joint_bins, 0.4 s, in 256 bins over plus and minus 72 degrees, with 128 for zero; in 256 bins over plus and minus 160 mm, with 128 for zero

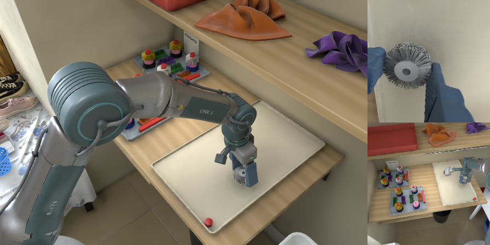R joints 5 29 97 -1 44 4, 631 -55 55, 17 -2 -98, 15 99 0, 54. Torso joints 25. Base. Camera 155 -412 816, 43 57 -70, 79 -61 -1

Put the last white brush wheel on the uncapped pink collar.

111 117 135 125 133 143 127 128 128 128 128
